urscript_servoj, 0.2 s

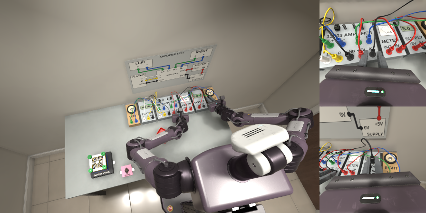R joints 58 56 -110 103 27 -36 -104, 570 -188 967, 87 17 -47, 20 -98 0, 11. L joints 41 26 -94 84 17 -49 -107, 546 21 868, 76 -14 -64, -18 -98 0, 27. Torso joints 875. Base. Camera 23 268 2067, 44 -9 -89, -19 -98 0
servoj([1.0126, 0.9703, -1.9234, 1.7929, 0.4798, -0.6267, -1.8199]) # right
rq_move(230) # right
servoj([0.7192, 0.4611, -1.6493, 1.4613, 0.2963, -0.8467, -1.8679]) # left
rq_move(193) # left
set_torso([0.875])
set_base([0.000, 0.000, 0.0000])

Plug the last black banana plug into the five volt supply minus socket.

servoj([1.0123, 0.9708, -1.9239, 1.7943, 0.4820, -0.6272, -1.8217]) # right
rq_move(255) # right
servoj([0.7182, 0.4986, -1.6871, 1.5379, 0.3516, -0.8832, -1.8907]) # left
set_base([0.000, 0.000, -0.0003])
